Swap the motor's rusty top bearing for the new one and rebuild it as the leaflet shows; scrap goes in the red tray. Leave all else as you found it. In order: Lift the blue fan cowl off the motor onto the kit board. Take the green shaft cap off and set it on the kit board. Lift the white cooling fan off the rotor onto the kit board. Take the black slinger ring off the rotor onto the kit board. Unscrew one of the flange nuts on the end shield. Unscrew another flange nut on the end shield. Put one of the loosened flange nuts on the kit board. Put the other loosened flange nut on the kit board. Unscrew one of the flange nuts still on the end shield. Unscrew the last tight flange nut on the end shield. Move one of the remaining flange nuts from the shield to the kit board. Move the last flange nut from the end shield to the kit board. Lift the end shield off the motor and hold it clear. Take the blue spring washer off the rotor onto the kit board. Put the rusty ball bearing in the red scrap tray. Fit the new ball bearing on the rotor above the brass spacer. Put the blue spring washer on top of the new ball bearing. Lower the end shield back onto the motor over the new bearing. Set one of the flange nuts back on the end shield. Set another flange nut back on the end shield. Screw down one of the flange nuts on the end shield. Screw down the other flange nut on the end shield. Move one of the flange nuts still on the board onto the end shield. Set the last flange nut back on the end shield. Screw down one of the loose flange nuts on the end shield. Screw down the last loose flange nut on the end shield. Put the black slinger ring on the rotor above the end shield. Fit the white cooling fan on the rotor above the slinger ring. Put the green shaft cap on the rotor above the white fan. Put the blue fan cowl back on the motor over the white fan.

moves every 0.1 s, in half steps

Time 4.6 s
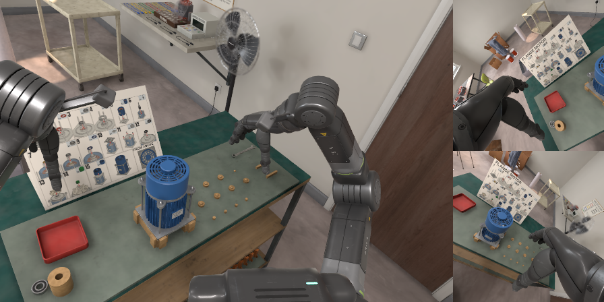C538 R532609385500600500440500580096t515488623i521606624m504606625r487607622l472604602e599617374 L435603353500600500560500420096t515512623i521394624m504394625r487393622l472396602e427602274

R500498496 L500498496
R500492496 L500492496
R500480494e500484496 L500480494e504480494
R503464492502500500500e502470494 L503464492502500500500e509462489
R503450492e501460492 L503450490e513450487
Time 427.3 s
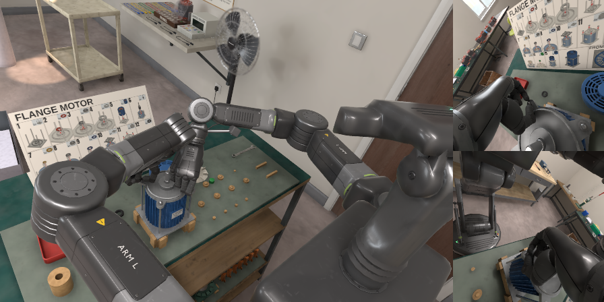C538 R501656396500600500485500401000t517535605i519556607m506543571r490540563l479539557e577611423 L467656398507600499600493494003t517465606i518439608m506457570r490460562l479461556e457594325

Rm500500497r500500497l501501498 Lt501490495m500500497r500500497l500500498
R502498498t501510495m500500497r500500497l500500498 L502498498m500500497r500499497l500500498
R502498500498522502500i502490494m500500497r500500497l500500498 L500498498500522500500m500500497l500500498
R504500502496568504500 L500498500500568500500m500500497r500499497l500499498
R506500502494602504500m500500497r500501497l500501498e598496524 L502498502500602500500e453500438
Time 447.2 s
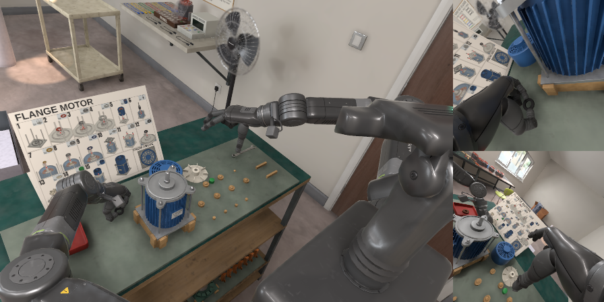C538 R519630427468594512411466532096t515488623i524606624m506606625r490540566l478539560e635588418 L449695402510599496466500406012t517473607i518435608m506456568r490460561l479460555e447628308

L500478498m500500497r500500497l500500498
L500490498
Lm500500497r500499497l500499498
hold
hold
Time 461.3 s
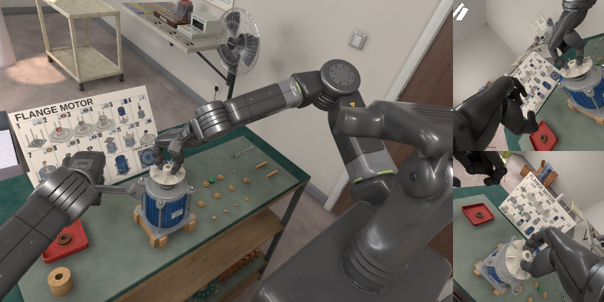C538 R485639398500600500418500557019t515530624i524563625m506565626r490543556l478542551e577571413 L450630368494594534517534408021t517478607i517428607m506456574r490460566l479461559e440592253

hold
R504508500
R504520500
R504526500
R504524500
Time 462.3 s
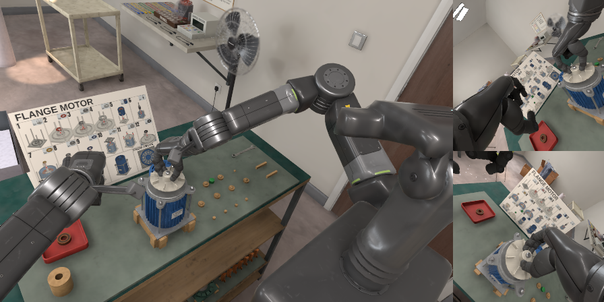C538 R485645398500600500418499557019t515529624i524563625m506564626r490543556l478542551e576575414 L451630368494594534517534408021t517478607i517428607m506456574r490460566l479461559e440592253

R504506500t501518494i498491497
Rt501521493i498490497m500489496
Rt501523492i498489496m500488495
R504502500
R504498500
R504494500i498490497
R504492500
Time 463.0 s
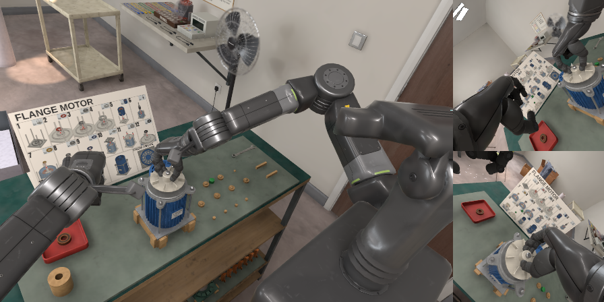C538 R485645398500600500418500557019t515529624i524563625m507564625r490543556l478542551e576575414 L450630368494594534517534408021t517478607i517428607m506456574r490460566l479461559e440592253

R504490500t501520494i498491498m499490497
R504488500t501522493i498490497m499489496
Rt501523492i498489496m499488495
Rm500487495
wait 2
Rt500512497i499494499m500493498
R504488500t499500500i500499500m499500500
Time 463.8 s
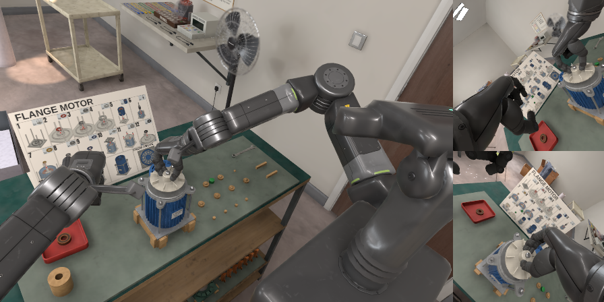C538 R485644398500600500418500557020t515529625i524564626m506565627r490543556l478542551e576574414 L450630368494594534517534408021t517478607i517428607m506456574r490460566l479461559e440592253

Rt500499500i500501500m499501500e498490494
R504486500t500499499i500502499m500501499
R506476500t500499500i500502500m500502500
R509462507t500496500i500504500m500505500r500499501l500499501
R526458532t500495500i500504500r500500503l500500503
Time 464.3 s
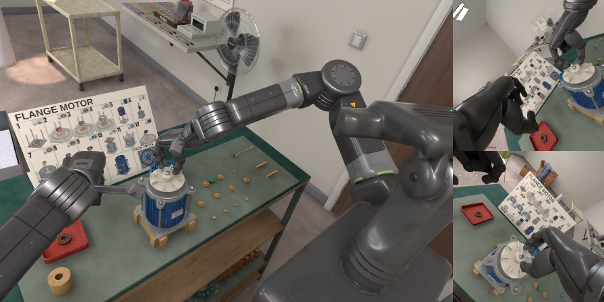C538 R486638399500600500418500557027t515526624i524568625m506569626r490543557l478542551e578572413 L450630368494594534517534408021t517478607i517428607m506456574r490460566l479461559e440592253

R545470560m500503499r500498506l500499504
R560502579i500502500r500499503l501497504e572514526
R564536583m501500499r500497504l501498505e568528527
R558562579r500498504e558540527
R553576570
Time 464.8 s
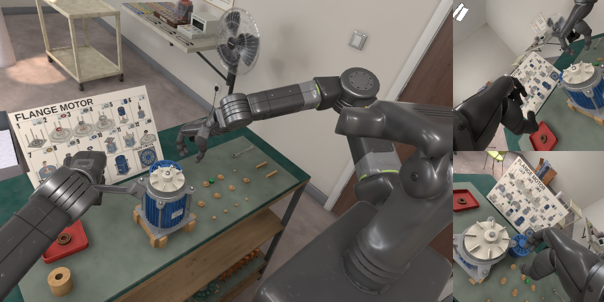C538 R500644419500600500418500557032t515523624i524570625m506570625r490539564l479539558e595576420 L451630368494594534517534408021t517478607i517428607m506456574r490460566l479461559e440592253

R549582564l500500502
R547584564r500501501
R547584564r500501501e535546515
R549584564r500501501
R549584564
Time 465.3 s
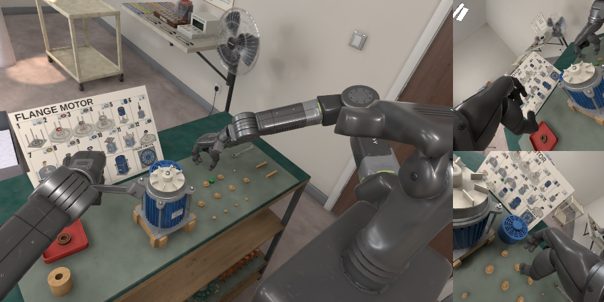C538 R511666436500600500418500557032t515523624i524570625m507570625r490540566l478539560e605589424 L451630368494594534517534408021t517478607i517428607m506456574r490460566l479461559e440592253

R547582562
R544576558e530552506
R538566551e522552506
R531552541
R522534530
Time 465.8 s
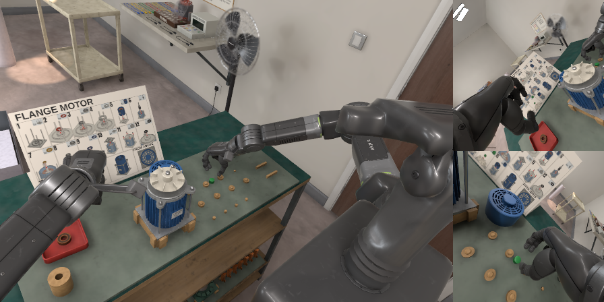C538 R521684449500600500418500557032t515523624i524570625m507570625r490540566l478539560e612602426 L451630369494594534517534408021t517478607i517428607m506456574r490460566l479461559e440592253

R513520513
hold
hold
hold
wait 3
R498498498
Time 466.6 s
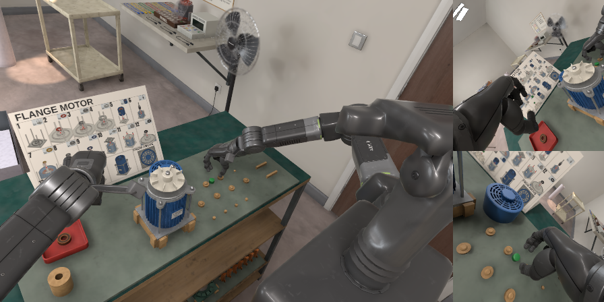C538 R522686450500600500418500557032t515523624i524570625m507570625r490540566l478539560e612603426 L451630368494594534517534408021t517478607i517428607m506456574r490460566l479461559e440592253

hold
hold
hold
R500510496
R499524492
R495534490
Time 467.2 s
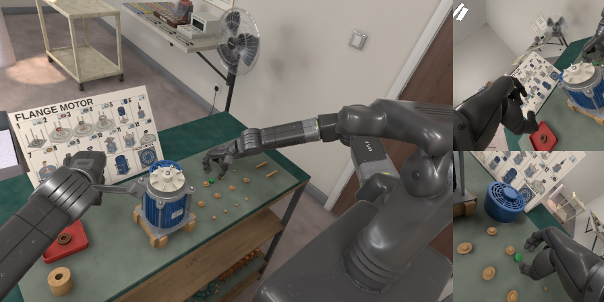C538 R521688449500600500418500557032t515523624i524570625m507570625r490540566l478539560e611605426 L451630368494594534517534408021t517478607i517428607m506456574r490460566l479461559e440592253

R495534492
R495528492
R499520492
R500510494
hold
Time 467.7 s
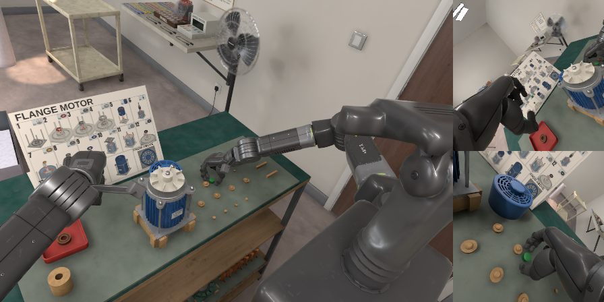C538 R520695448500600500418500557032t515523624i524570625m507570625r490540566l478539560e609609427 L451630368494594534517534408021t517478607i517428607m506456574r490460566l479461559e440592253

hold
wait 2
Rt500502500i500498500m500498500
R502496500t500504500i500496500m500495500
Ri500495500
Rt500504500i500495500m500495500
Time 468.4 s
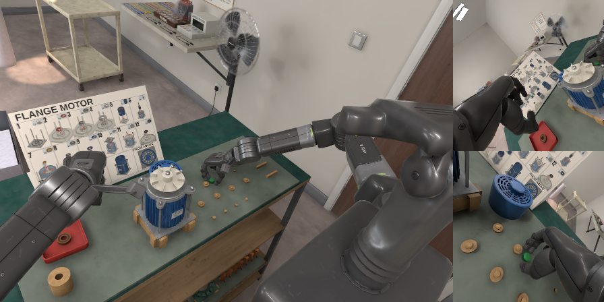C538 R520695448500600500418500557024t515527624i524566625m507566625r490540566l478539560e609609427 L451630368494594534517534408021t517478607i517428607m506456574r490460566l479461559e440592253

Rt500503500i500495500m500495500
Rt500503500i500495500m500495500
Rt500503500i500495500m500495500
Rt500504500i500495500m500495500
R500498498t500499500i500495500m499500500
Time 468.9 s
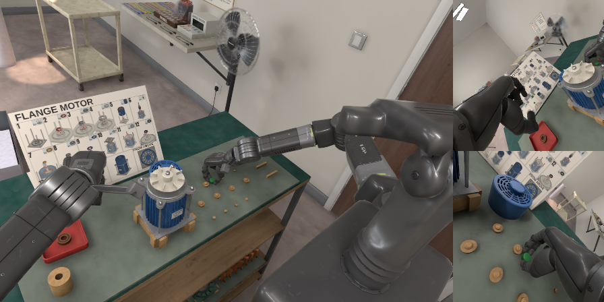C538 R520695448500600500418500557015t515530624i524559625m507560626r490540566l478539560e609609427 L451630368494594534517534408021t517478607i517428607m506456574r490460566l479461559e440592253

Ri500495500m500501500
Ri500494500
R502498498t500503499i500499499m500498499
Rt501508499i499498499m500496499r500500499l501500498
R502496498i499498498r500500497
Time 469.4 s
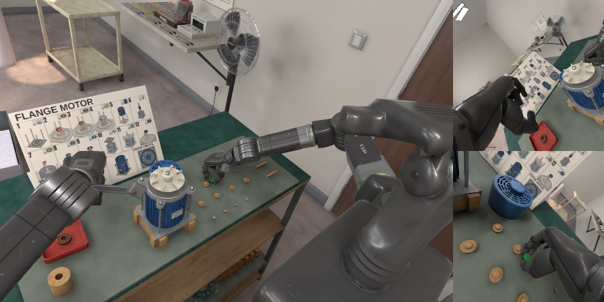C538 R520695448500600500418500557013t515530624i524556625m506560625r490540565l479539559e609609427 L451630369494594534517534408021t517478607i517428607m506456574r490460566l479461559e440592253

R500484498m500496499l501500497
R500470498t500505499r500500497
R502456498r500500497l500500498e506472498 Le500502500
R502454498l500500498
R502466498r500501497l500500498
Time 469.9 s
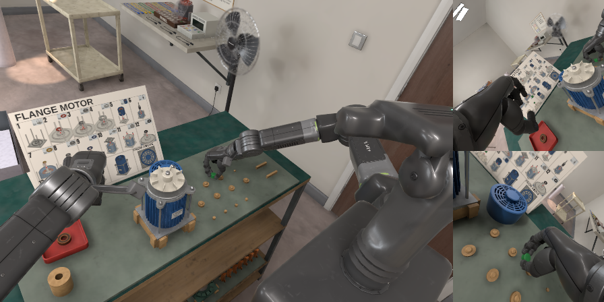C538 R520687448500600500418500557013t515530625i524555625m507560626r490540561l479539555e611604426 L451630368494594534517534408021t517478607i517428607m506456574r490460566l479461559e440592253

hold
Rt499506498l500501498
R500498500
hold
R496488494
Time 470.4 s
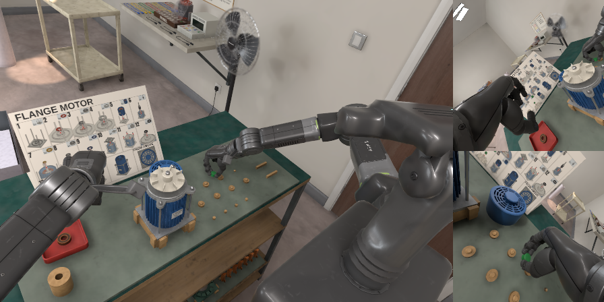C538 R520686448500600500418500557012t515530624i524555625m507560626r490541559l478540553e611603426 L451630369494594534517534408021t517478607i517428607m506456574r490460566l479461559e440592253

R489474481
R478452468
R470434453i500499500m500496498r500501499
R464422447e478458496
R462418443
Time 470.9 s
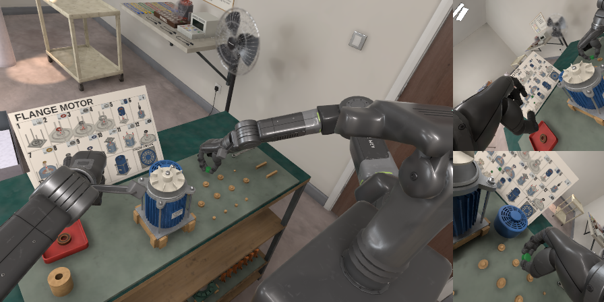C538 R513671438499600500418500557013t515530624i524555625m507560625r490542558l478540553e609598426 L451630368494594534517534408021t517478607i517428607m506456574r490460566l479461559e440592253

R461414441500500498500m499495498
R461412441
R461414441e465452489
R461414441t500506499e463446485
R461414441
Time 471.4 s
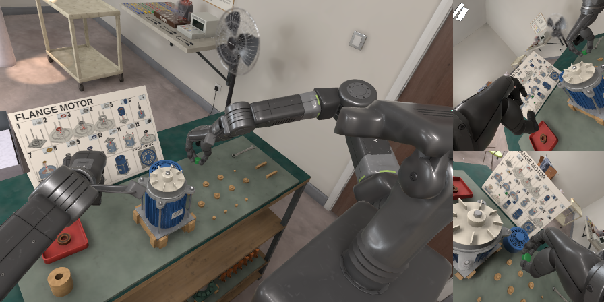C538 R502650423500600500418500557012t515530624i524555625m506560625r490542558l478540553e600585423 L451630368494594534517534408021t517478607i517428607m506456574r490460566l479461559e440592253

R461416439
R455424434
R452440428
R450462426e436466473
R453488430e438476475
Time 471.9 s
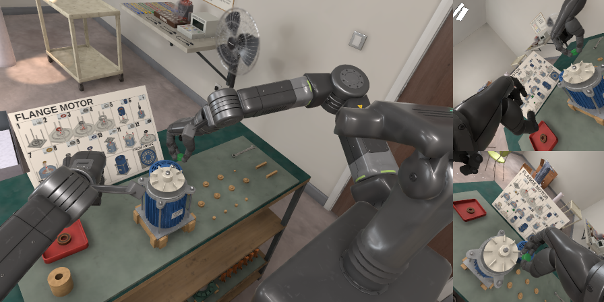C538 R490635406500600500418500557012t515530624i524555625m506560625r490542558l478540553e586575418 L450630368494594534517534408021t517478607i517428607m506456574r490460566l479461559e440592253

R462506443e445490480
R475518460e459500487
R488518479e474506494
R499508492
hold
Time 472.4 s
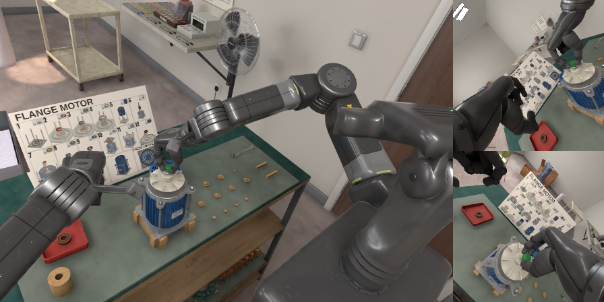C538 R484638398501600500418500557012t515530624i524555625m506560625r490542558l478540553e577574414 L450630368494594534517534408021t517478607i517428607m506456574r490460566l479461559e440592253

hold
hold
hold
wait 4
R502500498t500510497i499497499m500493497
R500502498t500515495i498494498m500491495l500501499
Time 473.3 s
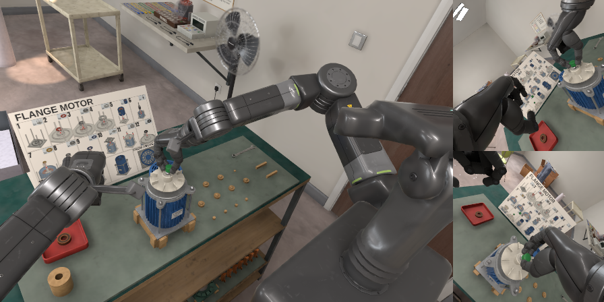C538 R484638398500600500418500557012t515530624i524555625m506560625r490542558l478540553e577574414 L450630368494594534517534408021t517478607i517428607m506456574r490460566l479461559e440592253

R502508498t500516495m500490495r499501499
R502512500r499501498
R504514500l500501499
R504510500
R504508500
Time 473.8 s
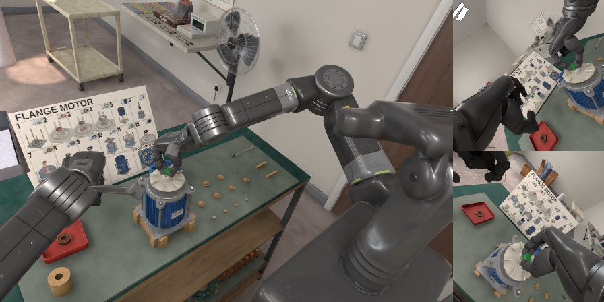C538 R484641398500600500418500557011t515531624i523554625m507560625r490543557l478542552e576576415 L450630368494594534517534408021t517478607i517428607m506456574r490460566l479461559e440592253

R504510500t500518494i499494498m499489495
R504514500t500520493i499493497m499488494
R504516500t501522492i499492497m499487494
hold
Ri498494498
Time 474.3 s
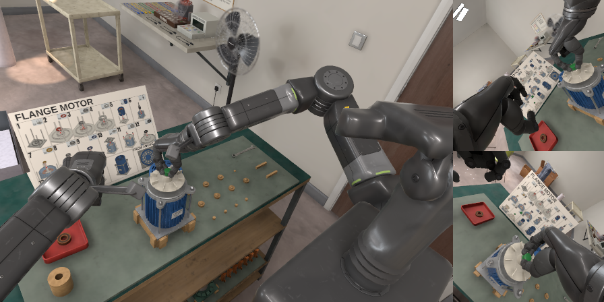C538 R484642398499600501418499557010t515531624i524553624m506559624r490543556l478542551e576576415 L451630368494594534517534408021t517478607i517428607m506456574r490460566l479461559e440592253

R506508502i498494498
R506500502
R504496502
R504494502
R504492502
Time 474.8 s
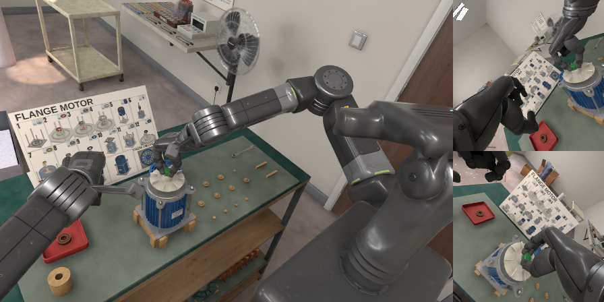C538 R484641398501600500418500557010t515532624i523554625m506560625r490543556l478542551e576576415 L450630368494594534517534408021t517478607i517428607m506456574r490460566l479461559e440592253

hold
R504492502
hold
hold
R504498500t499521492
hold
hold
hold
R504498500
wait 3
Rt499515495i499495498m499490496
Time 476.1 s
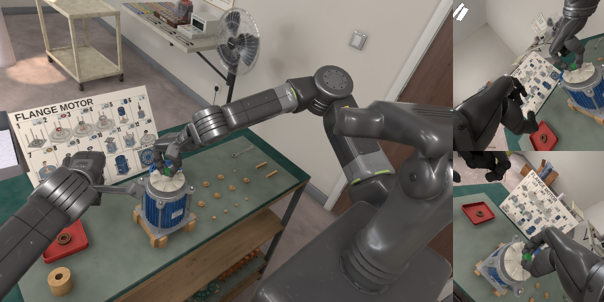C538 R484641397500600500418500557010t515532624i523554625m506560625r490543556l478542551e576576415 L450630368494594534517534408021t517478607i517428607m506456574r490460566l479461559e440592253

R504492502t500504499i500499500m500497499
R504490502t500499500i500501500m500501500
R504490502t500499500i500501500
Rt500499500i500502500m500502500
Rt500498500i500502500m500502500
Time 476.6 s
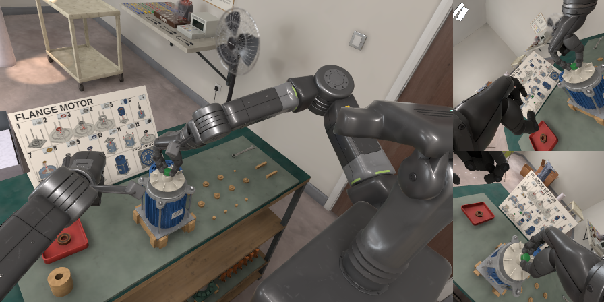C538 R484640398500600500418500557015t515529624i524557626m506562625r490543556l478542551e576576415 L451630368494594534517534408021t517478607i517428607m506456574r490460566l479461559e440592253

Rt500494500i500509500m500506500r500499502l500499501
Rt500489500i501517499m500511500l500498503
Rt500485500i499519499m500515500r500498506l501498505
Rt500484500i499519500m500516500
Rt500491500i499511500r500500504l500500503
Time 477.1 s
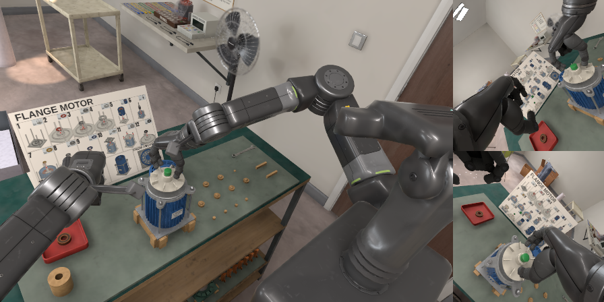C538 R484640398500600500418500557053t515512624i523580625m506580626r490541562l478540556e576576415 L450630368494594534517534408021t517478607i517428607m506456574r490460566l479461559e440592253

Rr500500502l500500502
Rr500500502
Rr500500502l501500501
Rr500500502l501500501
R504496500
R504492502r500499501
R501480514500496502500l500499501
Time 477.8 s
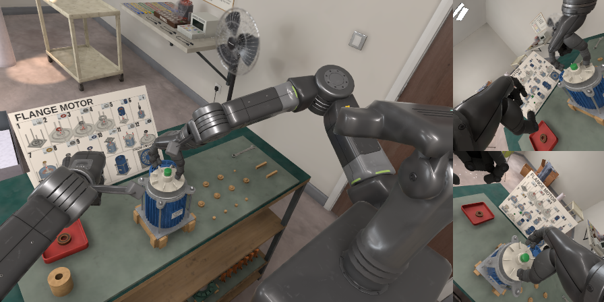C538 R484640398501600500418500557058t515510624i523583625m506583625r490541565l479540559e576576415 L450630368494594534517534408021t517478607i517428607m506456574r490460566l479461559e440592253

R499470532500490502500
R497466560500482500500
R494476582500476500500
R492506596500474500500
R492538596500474500500e512548521
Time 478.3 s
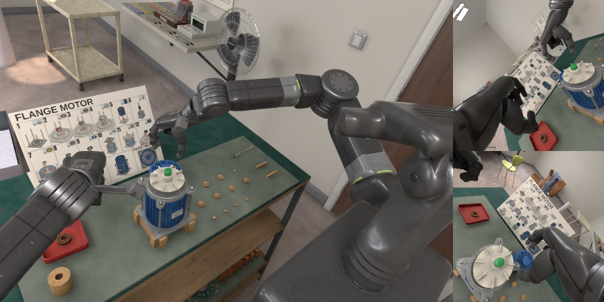C538 R482635414500600500410500543058t515510624i523583625m506583625r490540566l478539559e582581419 L451630368494594534517534408021t517478607i517428607m506456574r490460566l479461559e440592253

R493566586500472502500
R494582574500470502500
R495594562500472502500
R496594556502476502500
R498586548502480500500e484564505
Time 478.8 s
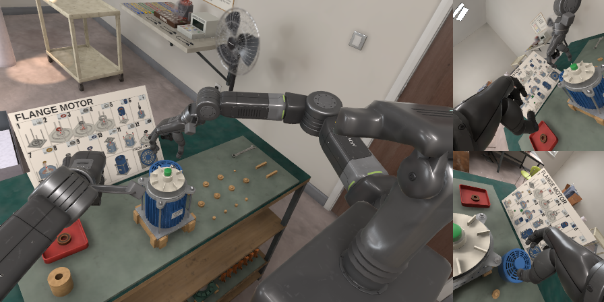C538 R480657433500600499402500520058t515510624i523583625m506583625r490540566l478539559e581599423 L450630368494594534517534408021t517478607i517428607m506456574r490460566l479461559e440592252

R499574542502482500500e486554499
R499556532502484502500e486546499
R498538522502488502500
R501524510
hold
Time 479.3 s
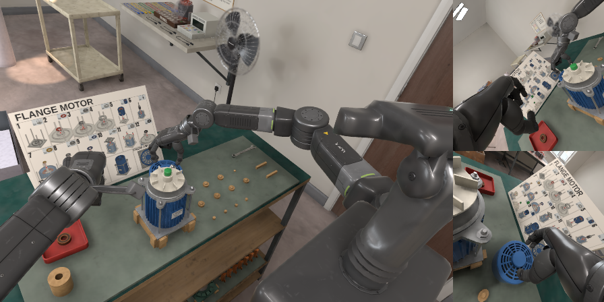C538 R479671440500600500400500508058t515510624i523583625m506583625r490540566l478539559e578609423 L451630368494594534517534408021t517478607i517428607m506456574r490460566l479461559e440592252

hold
R504500498
R502510500
R502524500
R502532498
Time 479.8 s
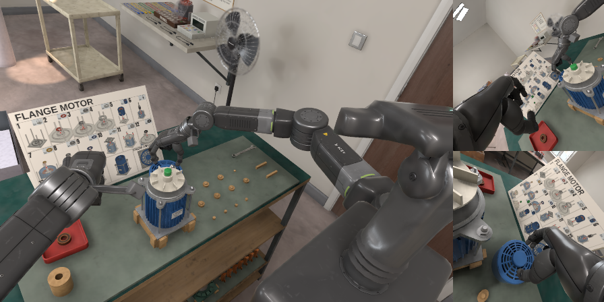C538 R479673441500600500400500508058t515510624i523583625m506583625r490540566l478539559e578611423 L451630368494594534517534408021t517478607i517428607m506456574r490460566l479461559e440592252

R502536498
R502530498
R502522498
hold
R502502498
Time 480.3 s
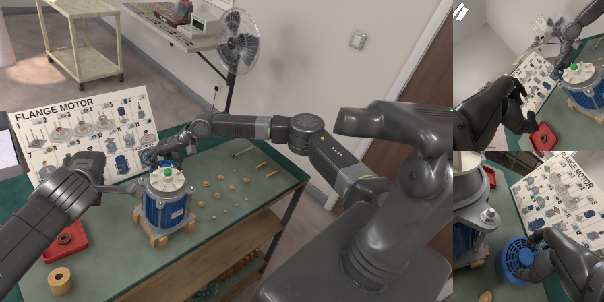C538 R479680440500600500400500508058t515510624i523583625m506583625r490540566l478539559e577615422 L451630368494594534517534408021t517478607i517428607m506456574r490460566l479461559e440592252

hold
hold
Rt500506500i500495500m500495500
hold
Ri500495500
Rt500505500i500496500m500495500
